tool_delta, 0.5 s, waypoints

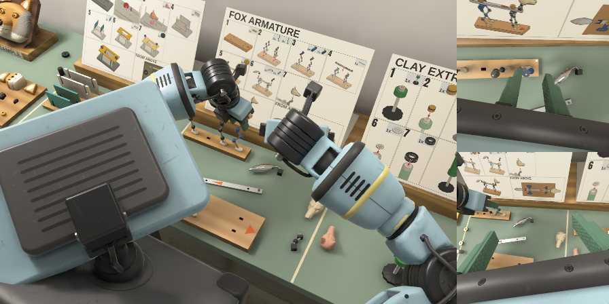R 123 673 624, 14 71 69, 98 0 -20, 110. L 6 854 836, 23 94 24, 74 -1 -67, 31. Base. Camera 991, -2 76 65, 100 3 0

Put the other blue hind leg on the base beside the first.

R500500500500500500500 L491490530501501499500 B500500500
